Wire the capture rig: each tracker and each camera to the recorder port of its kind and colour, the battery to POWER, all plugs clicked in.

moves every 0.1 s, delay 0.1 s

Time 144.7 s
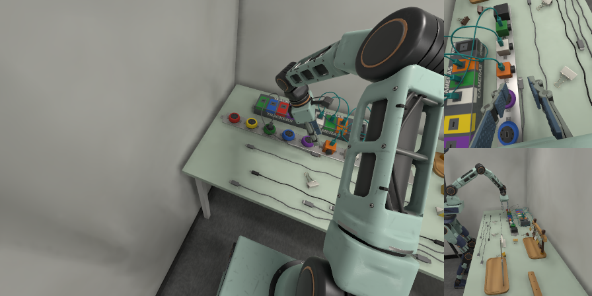C555 R592654368558580484473500404045e561540314

R509526498499490491500
R504520498499493494500e495513509
R501512499
hold
R500501500
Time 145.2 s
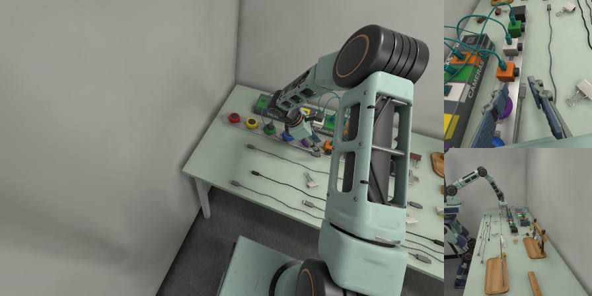C555 R596665367570571492489500401045e558547319

R500500500
hold
R500501500500500500491
R502503499
R503505498500499499487
R505508497500498499500
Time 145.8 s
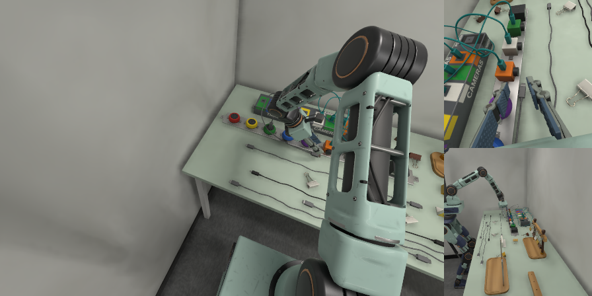C555 R597666367570571492488500401036e558547319

R506510497500498500500
R505513498
R503516499
R501516500
R500512499
